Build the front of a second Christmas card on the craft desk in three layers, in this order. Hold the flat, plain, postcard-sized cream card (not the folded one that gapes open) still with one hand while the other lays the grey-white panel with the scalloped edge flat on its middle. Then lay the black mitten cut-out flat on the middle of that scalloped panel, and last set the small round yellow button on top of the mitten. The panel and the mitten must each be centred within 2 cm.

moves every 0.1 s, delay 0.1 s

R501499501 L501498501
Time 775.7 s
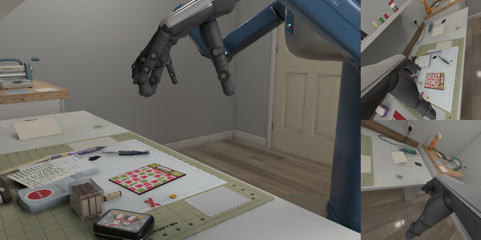C513 R471536566501600500401501517136t521485675i530648677m506649678r482650673l460647646e550510659 L501526407501600500598499482136t521515675i530352677m506351678r482350673l460353646e621523409

Lt510495502i500495498m500499500
Lt552463501i502479490m500487498r500495499l500499499
Lt581420481i505460476m500467494r498483494l496494496
Lt567387452i507453466m500452483r495459479l491485490
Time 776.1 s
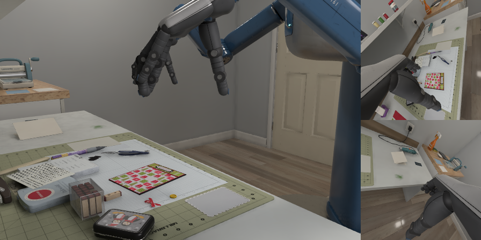C513 R471536566501600500401501517136t521485675i530648677m506649678r482650673l460647646e550510659 L501526407501600500598499482131t560493678i531340672m506341677r482346672l460354646e621523409

Lt510382435i506467474m501451472r494455472l485474478
Lt473418450m501476483r496475482l487478479
Lt473463478i501494493m500487487r498487488l493489488
Lt488491496i498500500m500496495r499493492l497495494
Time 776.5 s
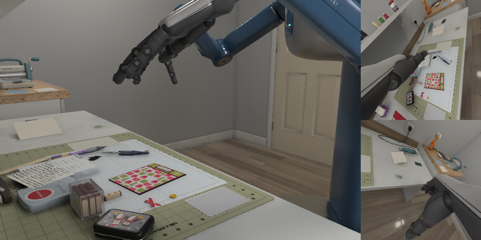C513 R471536566501600500401501517136t521485675i530648677m506649678r482650673l460647646e550510659 L501526408501600500598499483043t589359610i538301644m506289653r476301646l446332629e620523409

Lt498511509i490532524m499532521r500510508l499501500
Lt491531517i487579537m499602526r503576530l503531517
Lt477550515i491606527m502639477r508632498l515588510
Lt460559500i497580506m504602433r510619440l522605466
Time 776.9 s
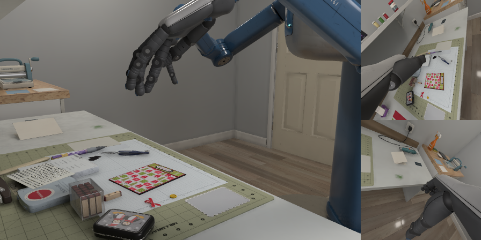C513 R471536566501600500401501517136t521485675i530648677m506649678r482650673l460647646e550510659 L501526407501600500598499482000t576377623i525365680m505366678r477352669l448355644e621523409

Lt462548491i499538496m504541442r507559428l516568438
Lt473530490m501507477r502511459l511520456
Lt488513495i500506498m500502491r500500489
Lt495505497i501506499m500501497r500500496l500500494
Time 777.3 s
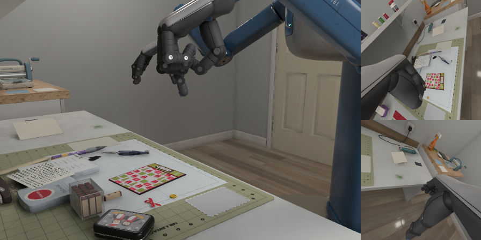C513 R471536566501600500401501517136t521485675i530648677m506649678r482650673l460647646e550510659 L501526407501600500598499482000t533434616i523423679m509438611r486443597l468445590e621523409

Rt510505502i500505498m500501500 Li500503499m500500497
Rt552537501i502521490m500513498r500506498l500501499 Li500503499m500500498
Rt581580481i505540476m500532493r498517494l496506496
Rt567613452i507547466m500548483r495541479l491515490 Li501505499
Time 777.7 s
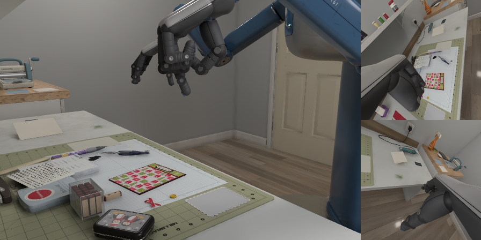C513 R471536566501600500401501517131t560507678i531660672m506659677r482654671l460646646e550510659 L501526407501600500598499482000t530437614i524429677m509438606r486443594l468445585e621523409

Rt510618435i506533474m501549472r494540477l485526478 Li501505499
Rt473582450m501525482r495532476l487522479 Li500502500
Rt473537478i501506493m500514487r498513488l493511488
Rt489508496i501504495m500503498l497505494
